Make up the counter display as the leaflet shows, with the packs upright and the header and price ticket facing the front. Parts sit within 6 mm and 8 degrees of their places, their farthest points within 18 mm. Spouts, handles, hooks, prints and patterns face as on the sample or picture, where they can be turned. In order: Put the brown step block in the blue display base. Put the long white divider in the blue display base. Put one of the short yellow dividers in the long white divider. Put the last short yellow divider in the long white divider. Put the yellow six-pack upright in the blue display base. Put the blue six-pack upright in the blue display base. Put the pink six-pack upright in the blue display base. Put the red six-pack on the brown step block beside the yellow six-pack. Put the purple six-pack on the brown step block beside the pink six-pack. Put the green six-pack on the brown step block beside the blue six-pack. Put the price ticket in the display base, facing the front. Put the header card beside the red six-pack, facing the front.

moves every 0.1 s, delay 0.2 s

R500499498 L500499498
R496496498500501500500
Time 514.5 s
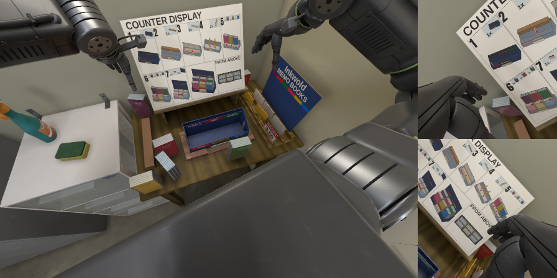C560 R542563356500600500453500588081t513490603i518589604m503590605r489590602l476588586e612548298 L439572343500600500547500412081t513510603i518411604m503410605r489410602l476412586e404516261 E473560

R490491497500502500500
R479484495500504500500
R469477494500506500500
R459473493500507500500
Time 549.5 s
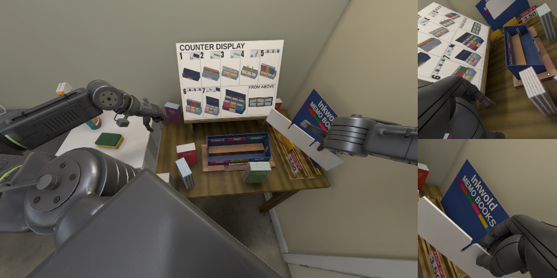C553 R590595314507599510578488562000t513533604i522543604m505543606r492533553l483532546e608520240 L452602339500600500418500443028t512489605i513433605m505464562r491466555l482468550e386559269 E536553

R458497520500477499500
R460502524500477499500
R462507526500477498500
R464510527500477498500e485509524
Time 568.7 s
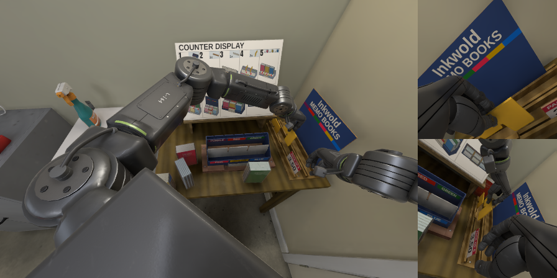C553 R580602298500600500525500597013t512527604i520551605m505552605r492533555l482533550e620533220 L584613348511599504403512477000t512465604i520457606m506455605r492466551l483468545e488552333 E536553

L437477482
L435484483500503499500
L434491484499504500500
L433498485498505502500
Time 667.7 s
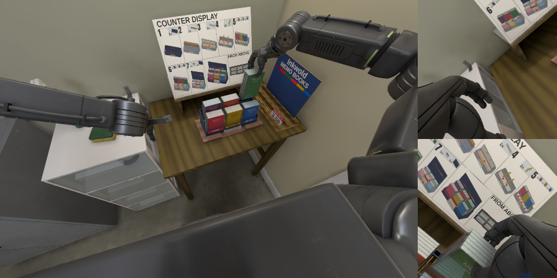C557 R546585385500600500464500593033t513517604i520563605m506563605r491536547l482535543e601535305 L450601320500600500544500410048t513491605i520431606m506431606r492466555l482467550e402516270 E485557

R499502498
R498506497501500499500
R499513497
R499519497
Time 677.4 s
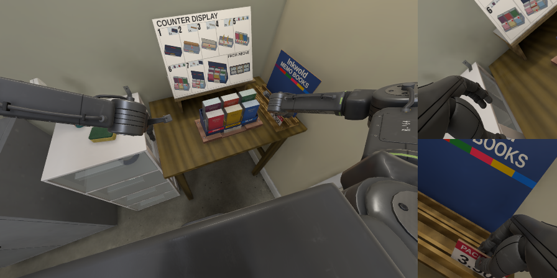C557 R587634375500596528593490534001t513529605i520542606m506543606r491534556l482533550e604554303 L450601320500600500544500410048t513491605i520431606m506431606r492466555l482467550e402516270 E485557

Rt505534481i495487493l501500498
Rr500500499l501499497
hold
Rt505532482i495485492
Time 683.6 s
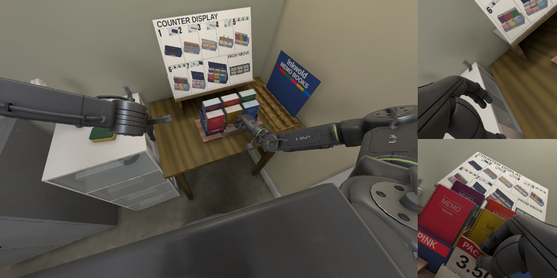C557 R532634357452574547473436572000t513531604i520541605m506541605r492534552l483532546e607564298 L450601320500600500544500410048t513491605i520431606m506431606r492466555l482467550e402517271 E485557

hold
hold
hold
Rt500499499i500499500m500499500
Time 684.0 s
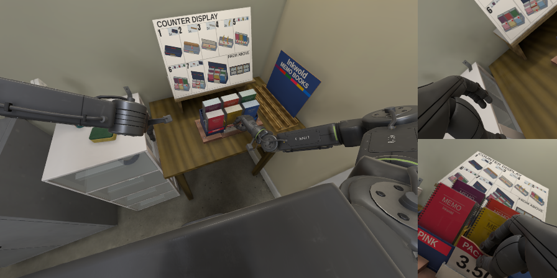C557 R531634357452574547473437572000t513531604i520541605m506541605r492534552l483532546e607565298 L450601320500600500544500410048t513491605i520431606m506431606r492466555l482467550e402517271 E485557

Rt499485499
Rt499485499i500499500m500499500
Rt500486499
Rt499495501
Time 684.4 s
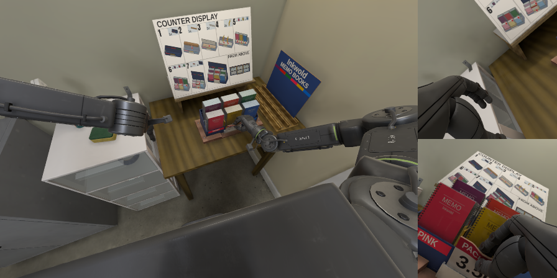C557 R532634357452574547473437573004t512524603i520541605m506541605r492534552l483532546e607565298 L450601320500600500544500410048t513491605i520431606m506431606r492466555l482467550e402517271 E485557

Rt500502501
Rt500505501
hold
Rt500503500
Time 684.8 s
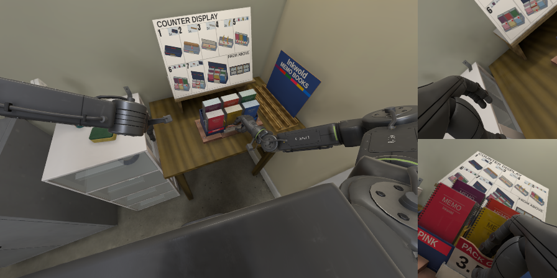C557 R532634357452574547473437573011t512517604i520540605m506541605r492534552l483532546e607565298 L450601320500600500544500410048t513491605i520431606m506431606r492466555l482467550e402517271 E485557

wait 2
R499494499
R499489499
R499484499
R499483498
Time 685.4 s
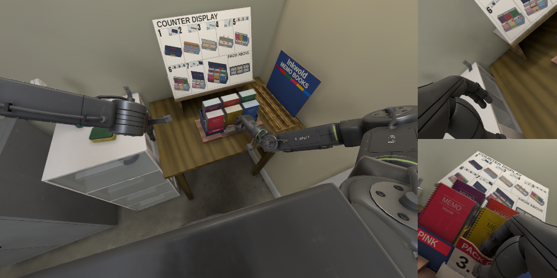C557 R531634357452574547473437573007t512521604i520540605m506541605r492534552l483532546e607565298 L450601320500600500544500410048t513491605i520431606m506431606r492466555l482467550e402517271 E485557

R500487498
hold
Ri500501500
R499499500
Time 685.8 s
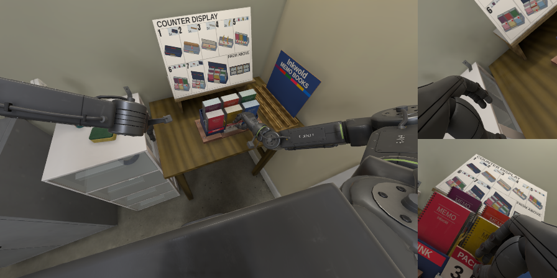C557 R531629357452574547473437573007t512521604i520540605m506540605r492534552l483532546e609562296 L450601320500600500544500410048t513491605i520431606m506431606r492466555l482467550e402517271 E485557

Rt500499500
hold
hold
Rt500499500
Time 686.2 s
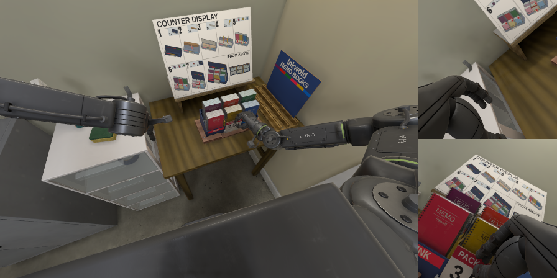C557 R531629357452574547473437573006t512521604i519538604m506540605r492534552l483532546e609562296 L450601320500600500544500410048t513491605i520431606m506431606r492466555l482467550e402517270 E485557

R503496498499502500500t501505501i502515502m500513500r500500502l500500502
R508489496498505501500t501500500i502521501m500515500
R516480493496510501500t501496500i501519501m499516500l500500502
R525471489494515502500i500513500m499512500r500500502
R532465487492518502500m500508500l500500501
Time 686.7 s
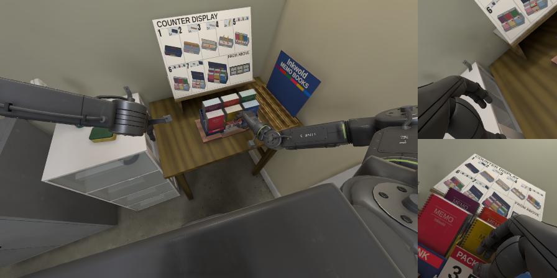C557 R532628357453574547475437574015t512522605i520549606m506550605r492534554l482532548e610561295 L450601320500600500544500410048t513491605i520431606m506431606r492466555l482467550e402517270 E485557

R537461487492520501500
R539460490491521501500l500500501
R540460493491522500500
R541461498491522501500l500501501
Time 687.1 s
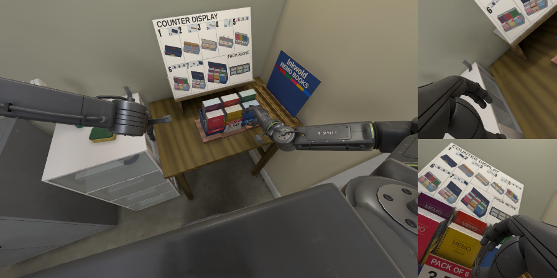C557 R543617354461578550492444582032t513517604i520561606m505562605r492534555l482532549e618555285 L450601320500600500544500410048t513491605i520431606m506431606r492466555l482467550e402517271 E485557

R541462502492522501500
R542464508492522501500
R542466513492522501500
R542468519492523502500
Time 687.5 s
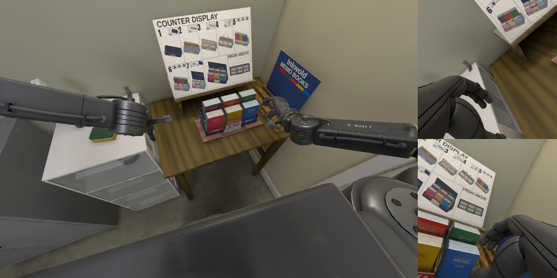C557 R558603353474583550515453587033t513516604i520562606m506562605r492534556l482533550e624550272 L450601320500600500544500410048t513491605i520431606m506431606r492466555l482467550e402517271 E485557

R541470524492523503500
R540473529493523503500
R537476533493522504500
R535479538493522505500
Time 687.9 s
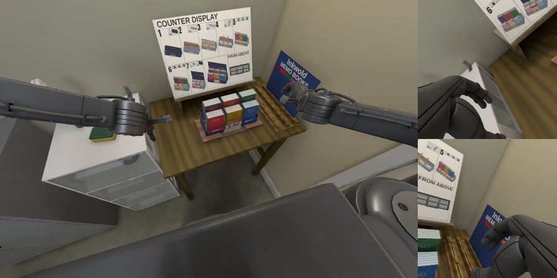C557 R573592360485587547539462584033t513516604i520562606m506562605r492534556l482533550e625548269 L450601320500600500544500410048t513491605i520431606m506431606r492466555l482467550e402517271 E485557

R533483541493522505500
R531486544493523506500
R528489547493523506500e478493545 Le500500500
R525491549493522506500e473491549
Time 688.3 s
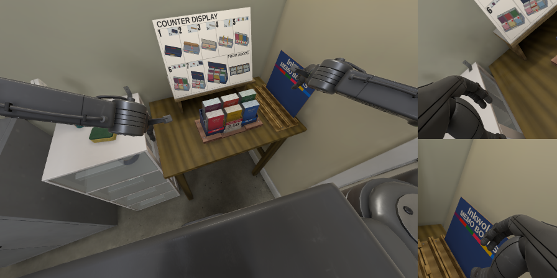C557 R586585373491590542561472574033t513516604i520562606m506562605r492534556l482533550e622548277 L450601320500600500544500410048t513491605i520431606m506431606r492466555l482467550e402517271 E485557

R523493551493522505500e466489552
R521496551493522505500
R519498552493522504500
R515500547494519503500
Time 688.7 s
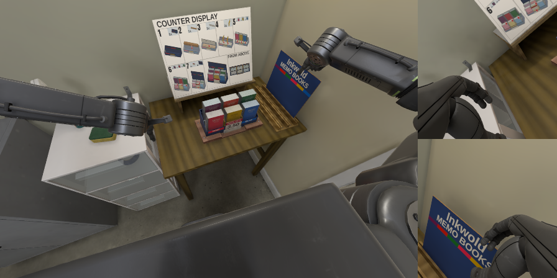C557 R595583389494594534580484558033t513516604i520562606m506562605r492534556l482533550e614545292 L450601320500600500544500410048t513491605i520431606m506431606r492466555l482467550e402517270 E485557

R510503538496516502500
R506504524498511501500
R503502511499506500500
R501500503
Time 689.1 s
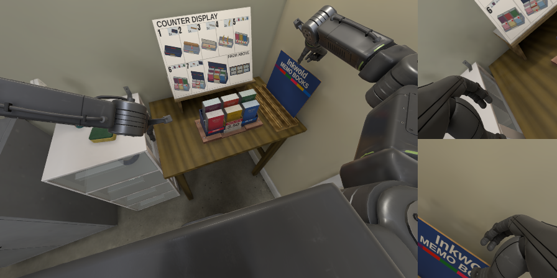C557 R601583406496596527592493539033t513516604i520562606m506562605r492534556l482533550e597543309 L450601320500600500544500410048t513491605i520431606m506431606r492466555l482467550e402517270 E485557

hold
hold
hold
R499508500t500502500i500496499m500497500
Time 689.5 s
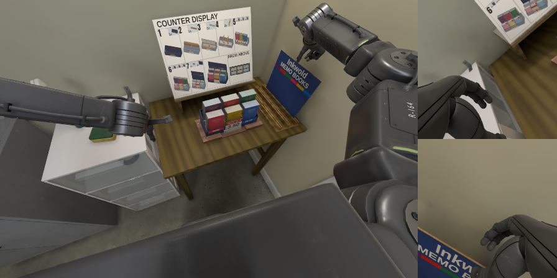C557 R602584409496597526594494534033t513516604i520562606m506562605r492534556l482533550e591544313 L450601320500600500544500410048t513491605i520431606m506431606r492466555l482467550e402516270 E485557

R498517501t500505500i500494499m500495500
R498524502i500494500
R497525502t500504500m500495500
R498517501t500504500i500496500m500495500
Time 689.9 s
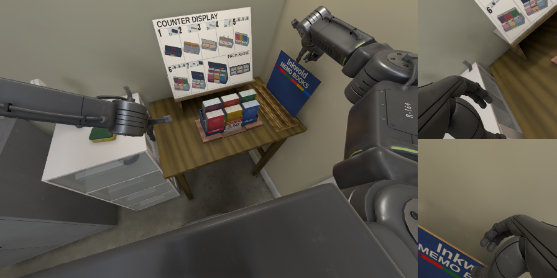C557 R602586410497596526594494534028t513518604i520558605m506560605r492534556l482533550e591545314 L450601320500600500544500410048t513491605i520431606m506431606r492466555l482467550e402517270 E485557

R499508499i500495500m500495500
R499501498t500504500i500495500m500495500
Rt500504500i500495500m500495500
Rt499504500i499495500m500495500
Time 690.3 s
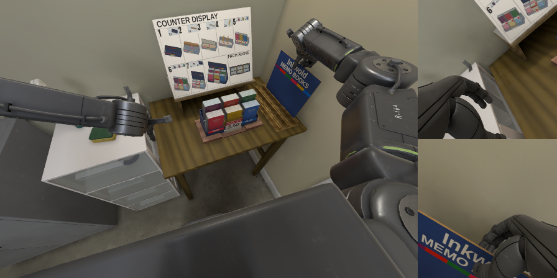C557 R602593411497597526594494534017t513523604i520553605m506554605r492534556l482533550e589548314 L450601320500600500544500410048t513491605i520431606m506431606r492466555l482467550e402516270 E485557

Rt499504500i499495500m500495500
Rt500504500i500494500m500495500
Rt500504500i500495500m500495500
Rt500504500m500496500
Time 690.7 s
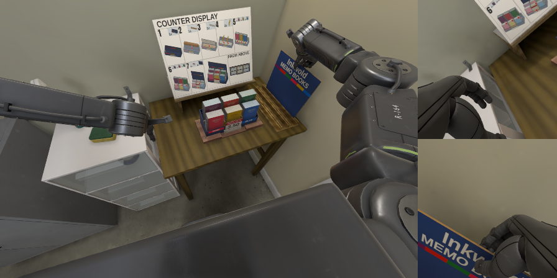C557 R602593411497596526594494534007t512528604i520547606m506547605r492534556l482533550e589548314 L450601320500600500544500410048t513491605i520431606m506431606r492466555l482467550e402516270 E485557

Rt500502500m500499500
Rt501513495i498493497m499494496r500500499l501500499
Rt503525488i496487494m498489493r500500497l501500498
Rt505533481i495483491m498485490
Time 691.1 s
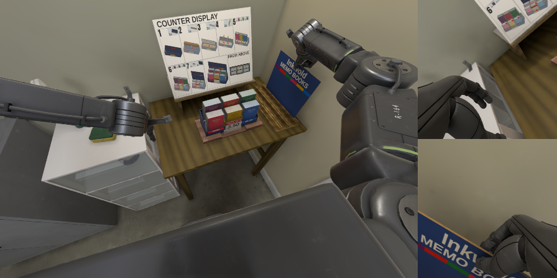C557 R601593411497596526594494534000t512530605i520543606m506543606r492534556l482533550e589548314 L450601320500600500544500410048t513491605i520431606m506431606r492466555l482467550e402516270 E485557

Rt505531482l500500498
Rr500500499l501499497
Ri495483491
hold
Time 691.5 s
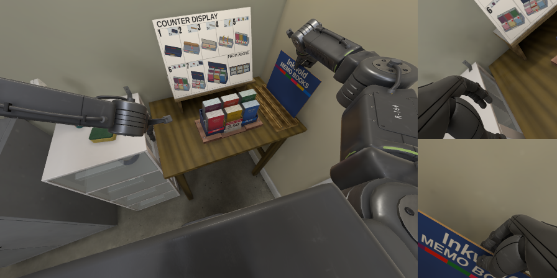C557 R601593411497596526594494534000t513533604i520542605m506542605r492534553l482533548e589548314 L450601320500600500544500410048t513491605i520431606m506431606r492466555l482467550e402517270 E485557

hold
hold
Ri494482491
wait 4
R499489498
R499479498
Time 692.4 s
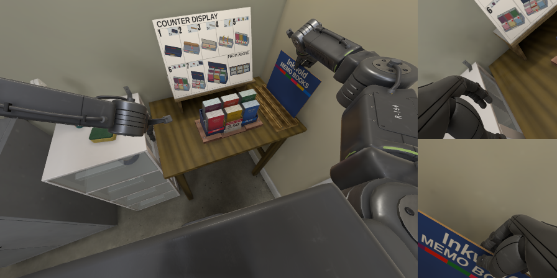C557 R601593411497596526594494534000t513533604i520542606m506542605r492533552l483532546e589548314 L450601320500600500544500410048t513491605i520431606m506431606r492466555l482467550e402516270 E485557

R499468497501497500500
R498461494501494500500e509482495
R497451487501487500500
R495444479501482500500
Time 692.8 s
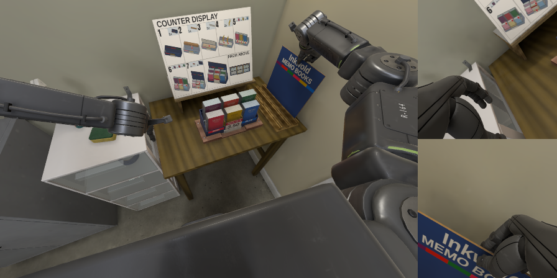C557 R601586410497596527593494535000t513533604i520542606m506543605r492533552l483532546e590546314 L450601320500600500544500410048t513491605i520431606m506431606r492466555l482467550e402516270 E485557

R491440472501478500500
R487440467501476500500
R481441464501475500500
R476443463501475500500
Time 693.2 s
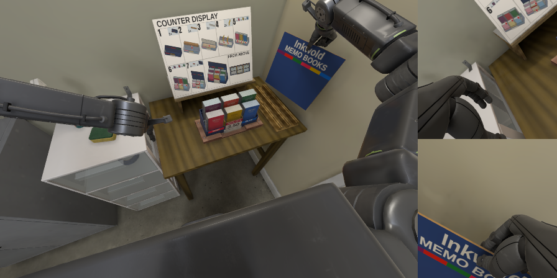C557 R599567404491596527584493554000t513533604i520542606m506543605r492533552l483532546e600539307 L450601320500600500544500410048t513491605i520431606m506431606r492466555l482467550e402516270 E485557

R470447463500475500500e517485477
R464450465500475500500e512481480
R457455467500475500500e507478484
R451460470501475500500e503478488
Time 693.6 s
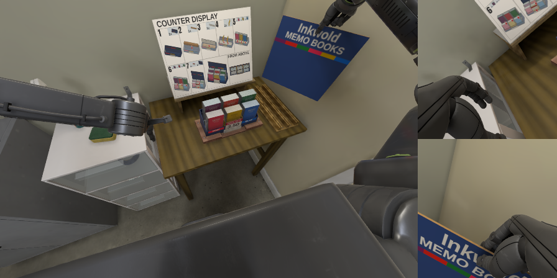C557 R591549392484596524564492576000t513533604i520542606m506543605r492533552l483532546e609536297 L450601320500600500544500410048t513491605i520431606m506431606r492466555l482467550e402517270 E485557

R445467474501475500500e498476493
R439473480501475500500e493474498
R435482486500476500500e488477505
R432489491500475500500e484481511
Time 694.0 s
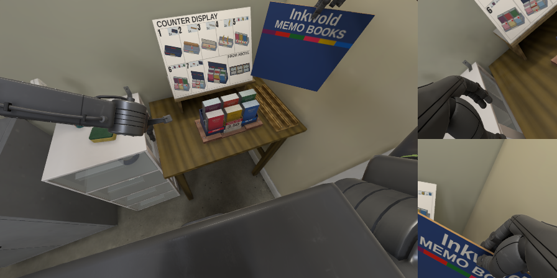C557 R574536382478596520539490591000t513533604i520542606m506543605r492533552l483532546e611528292 L450601320500600500544500410048t513491605i520431606m506431606r492466555l482467550e402516270 E485557

R431497497500475500500
R431504502501475499500
R432511507501475499500
R434517510501475500500
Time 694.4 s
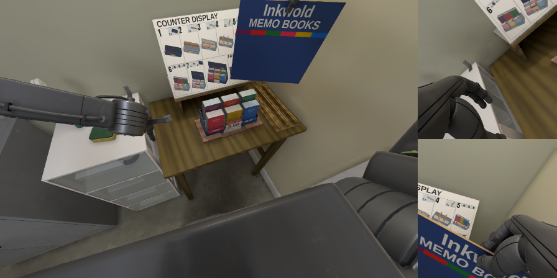C557 R552532379474596513511490599000t513533604i520542606m506543605r492533552l483532546e607521294 L450601320500600500544500410048t513491605i520431606m506431606r492466555l482467550e402516271 E485557

R438524513501476500500
R444530514501477500500
R458532511501481500500
R473529507501486501500
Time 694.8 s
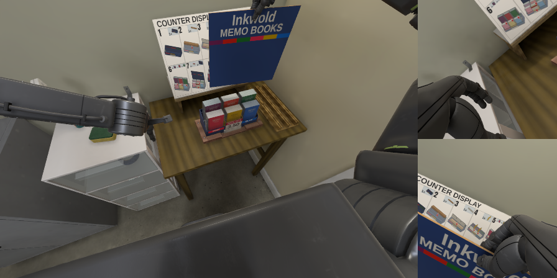C557 R530539382473596506482489598000t513533604i520542606m506543605r492533552l483532546e598520303 L450601320500600500544500410048t513491605i520431606m506431606r492466555l482467550e403516270 E485557

R487520503
hold
hold
hold
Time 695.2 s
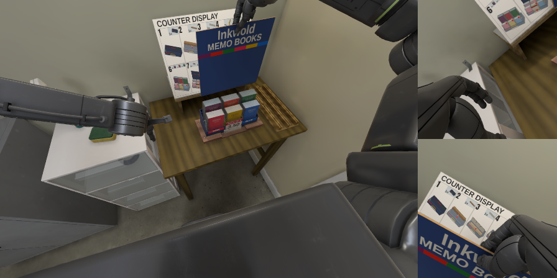C557 R521548384472596503468488594000t513533604i520542606m506543605r492533552l483532546e593524308 L450601320500600500544500410048t513491605i520431606m506431606r492466555l482467550e403516270 E485557

hold
R498503498499501500500
R498507498499501501500
R498511497499501501500
R499512497
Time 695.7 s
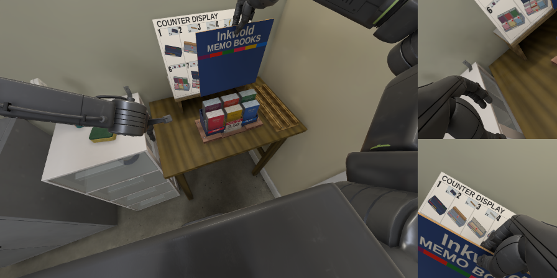C557 R521548385472596503468488594000t513533604i520542606m506543605r492533552l483532546e593524308 L450601320500600500544500410048t513491605i520431606m506431606r492466555l482467550e403516270 E485557

R500513497
R500514497
R500516497
R500518496e502504500
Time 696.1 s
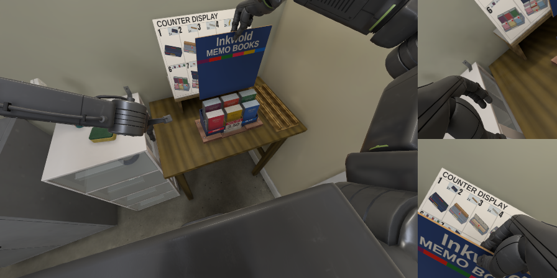C557 R520553384471596502469489594000t513533604i520542606m506543605r492533552l483532546e594526308 L450601320500600500544500410048t513491605i520431606m506431606r492466555l482467550e402516270 E485557

R501519495e503503499
R502520495
R501519496
R500518497
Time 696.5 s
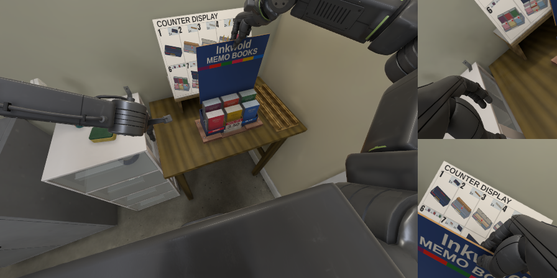C557 R521559383471596502469489594000t513533604i520542606m506543605r492533552l483532546e595528308 L450601320500600500544500410048t513491605i520431606m506431606r492466555l482467550e403516270 E485557

R499517498
R499516498
R499512499501500500500
R500508499502500501500
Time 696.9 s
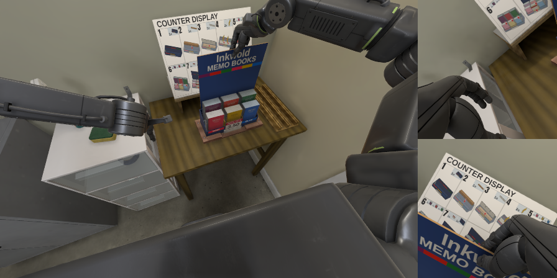C557 R521566383471596502469489594000t513533604i520542606m506543605r492533552l483532546e596530308 L450601320500600500544500410048t513491605i520431606m506431606r492466555l482467550e402516270 E485557

R500509499502500501500
R500511499
R499513499500500500500
R499513500499500499500
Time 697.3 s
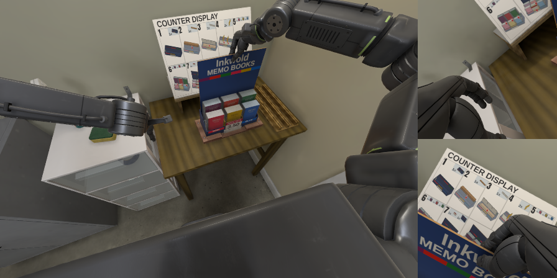C557 R521570383470595503469487594000t513533604i520542606m506543605r492533552l483532546e597532308 L450601320500600500544500410048t513491605i520431606m506431606r492466555l482467550e403516270 E485557

R499510500
hold
hold
hold
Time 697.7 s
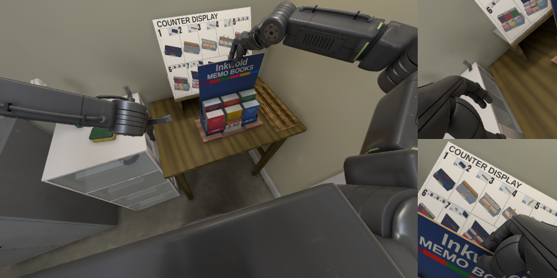C557 R521574383471596503469488594000t513533604i520542606m506543605r492533552l483532546e597533308 L450601320500600500544500410048t513491605i520431606m506431606r492466555l482467550e402516270 E485557

hold
R499509499
R499519500499500500500
R499527500
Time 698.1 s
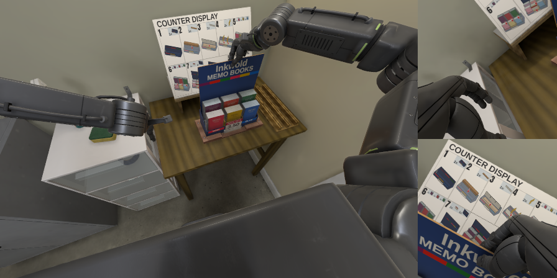C557 R521575383471596503469488594000t513533604i520542606m506543605r492533552l483532546e596534308 L450601320500600500544500410048t513491605i520431606m506431606r492466555l482467550e402516270 E485557

R500530499e497508504
R500531499e497509504
R500530498e496507504
R500524499e496507504
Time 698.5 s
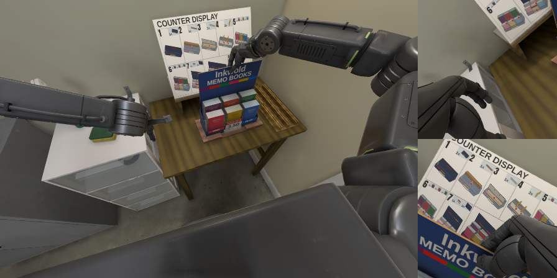C557 R521583384471596502469489594000t513533604i520542606m506543605r492533552l483532546e596536309 L450601320500600500544500410048t513491605i520431606m506431606r492466555l482467550e403516270 E485557

R500518499e497506503
R499510499e498505502
hold
hold
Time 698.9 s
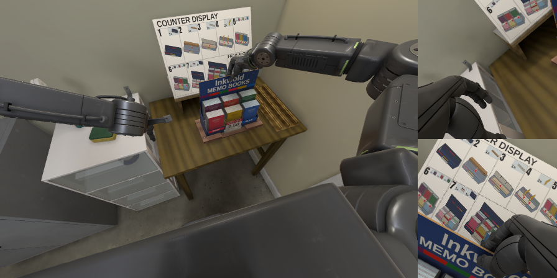C557 R521591384471596501469489594000t513533604i520542606m506543605r492533552l483532546e595538310 L450601320500600500544500410048t513491605i520431606m506431606r492466555l482467550e403516270 E485557

hold
hold
R499502499t502516493i497491496m499492496
Rt500500501i500499500m500499500
R500501499t500499500i500501500m500501500
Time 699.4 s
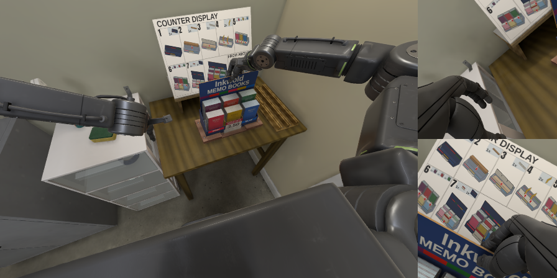C557 R521592384471596502469489594000t513533604i520542606m506543605r492533552l483532546e595539310 L450601320500600500544500410048t513491605i520431606m506431606r492466555l482467550e402516271 E485557

R500499499t500499500i501502500m500502500
Rt500499499i500503500m500502500
Rt500499499i501507501m500503500
Rt500495500i500512500m500507500r500500501l500500501
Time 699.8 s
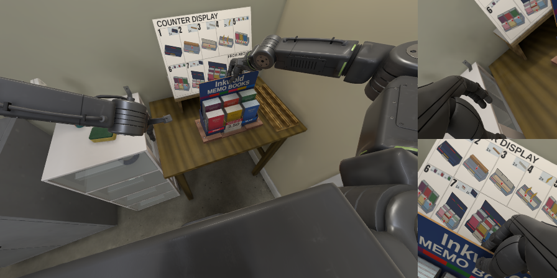C557 R521592384471596502469489594001t512530604i519543606m506544605r492533552l483532546e595539310 L450601320500600500544500410048t513491605i520431606m506431606r492466555l482467550e403516270 E485557

Rt500494500i501513499r500500502l500500503
Rt500497500i500507498l500500502
Rt500501500i500501499
R500494498t500497500i500504500m500507500r500500501l500500501
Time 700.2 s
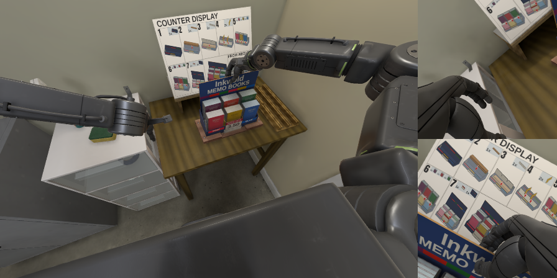C557 R521592384471596502469489594015t512525604i520553605m506551605r492533554l483532547e595539310 L450601320500600500544500410048t513491605i520431606m506431606r492466555l482467550e402516270 E485557

R501487498t500490500i500509500m500512500
R502478499t500488500i500512500m500513500
R503473499
R509472495l500501501
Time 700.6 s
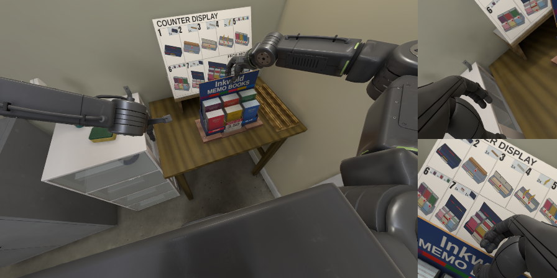C557 R521590384471596502469489594028t512519604i520560605m506560605r492533555l482532549e596538310 L450601320500600500544500410048t513491605i520431606m506431606r492466555l482467550e402516270 E485557

R519475489
R528477483
R536480478l500500501
R536482477
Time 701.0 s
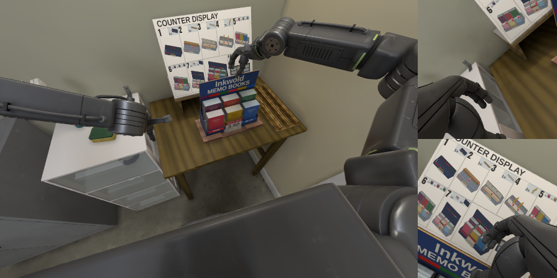C557 R526581382471596502469489594040t512513604i520566605m506566605r492533555l482533549e599536307 L450601320500600500544500410048t513491605i520431606m506431606r492466555l482467550e403516270 E485557

R531485480
R521489486
R511494492
hold
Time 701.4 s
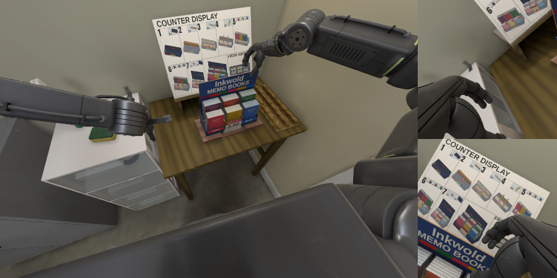C557 R537575376471596502469488594040t512513604i520566605m506566605r492533555l482533550e608537298 L450601320500600500544500410048t513491605i520431606m506431606r492466555l482467550e402516270 E485557

R500499498
hold
hold
hold
